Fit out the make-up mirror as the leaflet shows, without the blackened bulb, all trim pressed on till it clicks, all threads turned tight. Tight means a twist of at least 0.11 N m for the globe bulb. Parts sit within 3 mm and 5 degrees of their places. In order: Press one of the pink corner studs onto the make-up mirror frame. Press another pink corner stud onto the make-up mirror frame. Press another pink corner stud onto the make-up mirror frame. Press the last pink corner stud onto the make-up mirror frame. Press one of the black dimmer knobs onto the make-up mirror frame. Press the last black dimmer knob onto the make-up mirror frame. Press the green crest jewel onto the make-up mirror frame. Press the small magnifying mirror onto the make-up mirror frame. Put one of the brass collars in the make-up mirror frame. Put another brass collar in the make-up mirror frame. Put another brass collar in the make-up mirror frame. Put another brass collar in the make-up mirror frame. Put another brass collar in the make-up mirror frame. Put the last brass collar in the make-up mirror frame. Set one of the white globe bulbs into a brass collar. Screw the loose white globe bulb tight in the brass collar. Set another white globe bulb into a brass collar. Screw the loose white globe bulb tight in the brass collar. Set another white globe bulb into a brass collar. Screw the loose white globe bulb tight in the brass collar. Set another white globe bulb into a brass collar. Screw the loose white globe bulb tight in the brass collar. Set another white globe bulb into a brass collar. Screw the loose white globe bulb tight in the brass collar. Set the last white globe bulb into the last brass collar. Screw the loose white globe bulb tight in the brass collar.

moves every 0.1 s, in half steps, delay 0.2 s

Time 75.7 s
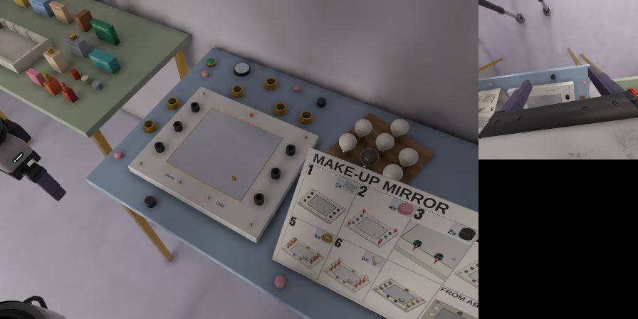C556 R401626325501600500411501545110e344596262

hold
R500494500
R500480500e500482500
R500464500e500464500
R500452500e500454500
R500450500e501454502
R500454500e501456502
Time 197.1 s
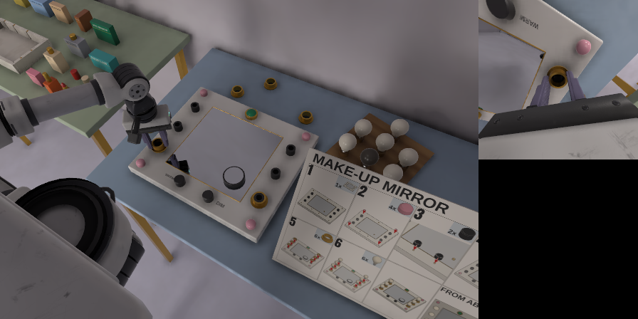C556 R434685386500600500401500485032e366607329

R500512500
R500510500
R500510500
hold
R500500500
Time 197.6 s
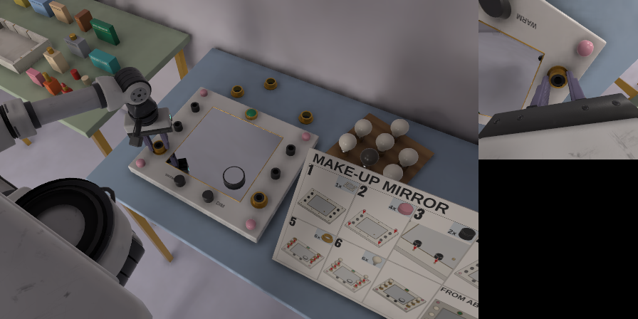C556 R434687386500600500401500485032e366608329

hold
hold
hold
hold
hold
R500500500500500500524
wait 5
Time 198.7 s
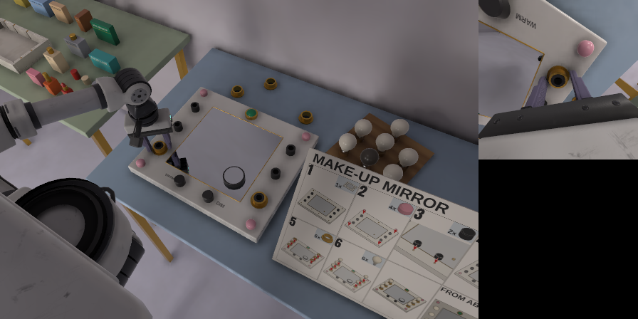C556 R434688386500600500401500485056e366609329

hold
R500492500
R500480500
R495464508501496502500
R489450521500488500500
R478460544498484501500
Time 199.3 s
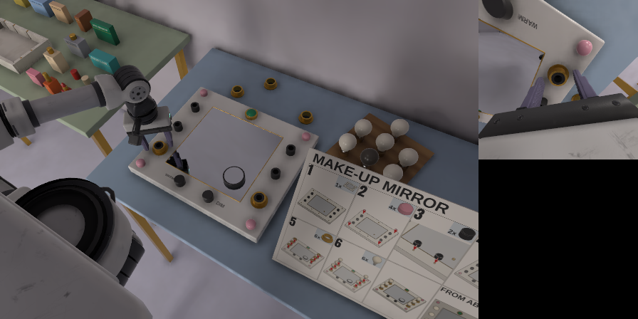C556 R433683386500600501401500484056e366606329

R465486572500482500500
R458510583500482500500
R457526581500482500500
R464532567500482500500
R473530552500484500500
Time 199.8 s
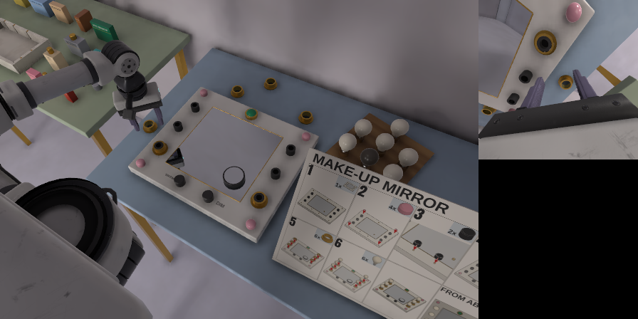C556 R424681403500600500405500469056e370606334

R482522535503490501500
R489514521503494501500
R494508509
hold
hold
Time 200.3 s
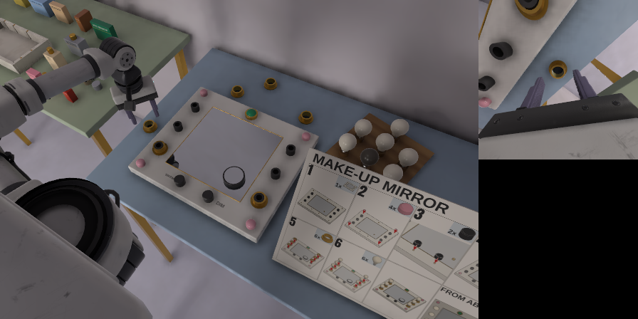C556 R420686412500600500408500460056e372609338

hold
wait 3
R501512502
R501528502
R500538500
R500538500
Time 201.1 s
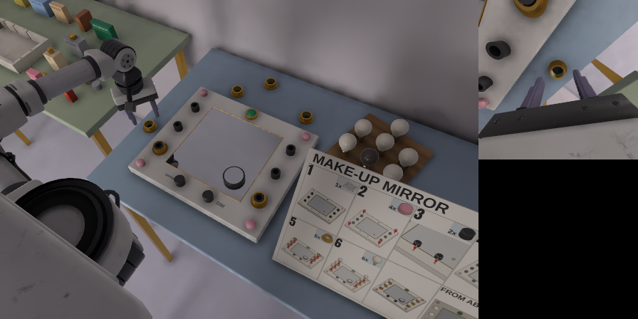C556 R420688412500600500408500460056e372610338

R502530499
R502520499
hold
hold
R500500500
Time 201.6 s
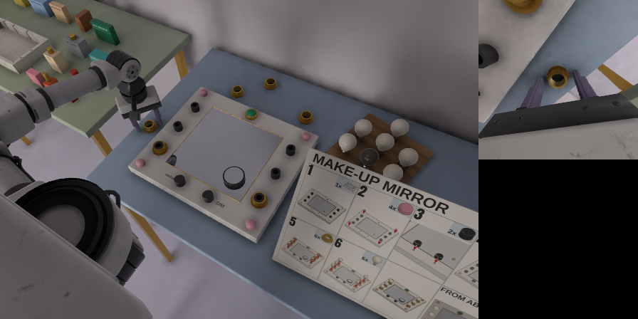C556 R420696412500600500408500460056e373614339

hold
R500500500500500500460
R500500500500500500460
R500500500500500500460
hold
R500500500500500500460
R500500500500500500462
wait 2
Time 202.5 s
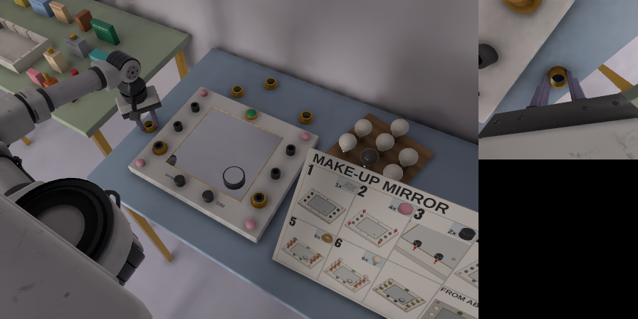C556 R420696412500600500408500460033e373614339

R500498500
R500490500
R501478502e500498500
R507462500500508500500
R518450498500514500500
R538444497500518500500
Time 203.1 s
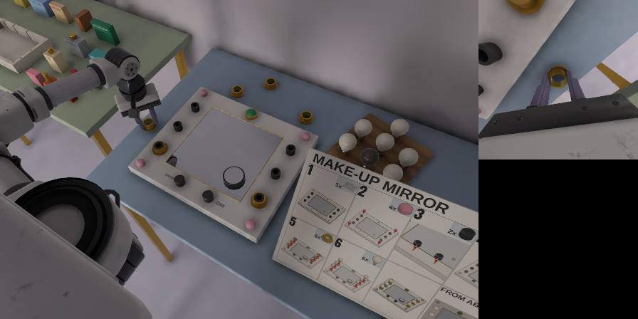C556 R421691412500600500407500462033e373613338

R557446497498518501500
R568456495498520501500
R568466495500518500500
R557476497500516500500
R544486499500514500500
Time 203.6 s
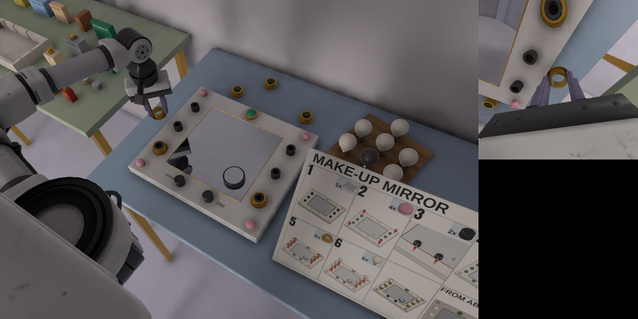C556 R435679411499600500402499478033e377606344

R528494499499510498500
R518496498
hold
hold
hold
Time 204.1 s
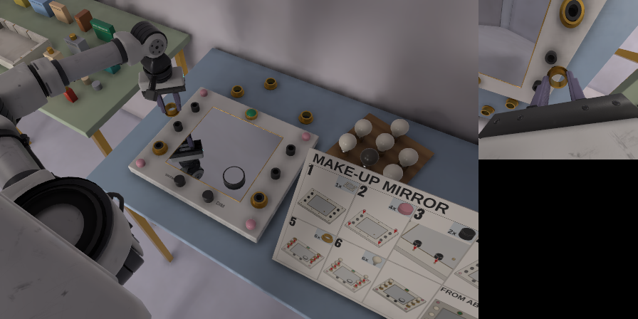C556 R442677411500600500401500485033e380605347

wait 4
R502502496
R505506490
R507508481
R508510476
R508512476
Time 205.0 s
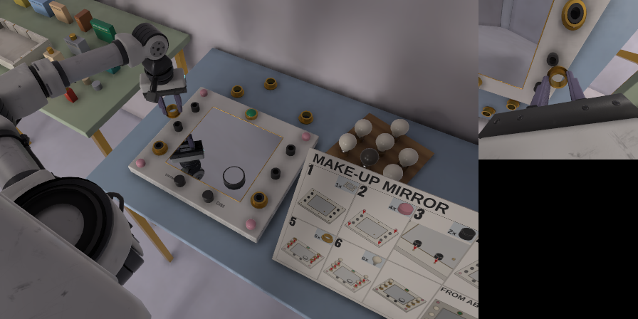C556 R443677409500600500401500485033e380605347

R508512479
R505512485
R504512491
R501510494
R501508497
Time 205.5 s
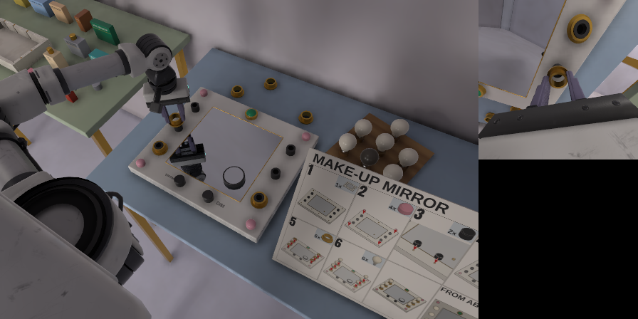C556 R445680404500600500401500485033e378606345

R500506500
hold
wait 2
R500502500
R500506500
R500510500
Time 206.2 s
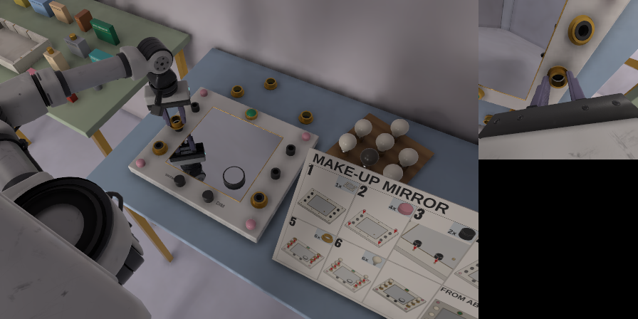C556 R445682404500600500401500485033e378607345

R500512500
R500510500
R500510500
R500510500
R500512500
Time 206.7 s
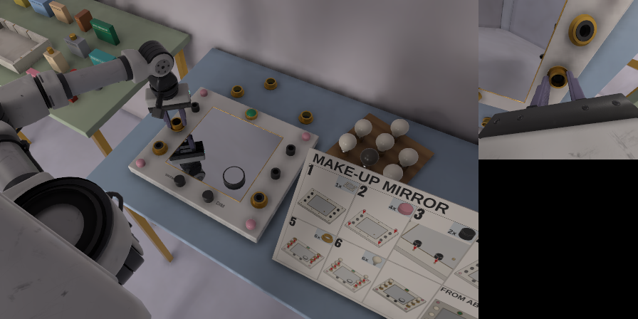C556 R445685404500600500401500485033e378609346

R500510500
R500510500
R500508500
hold
R500500500
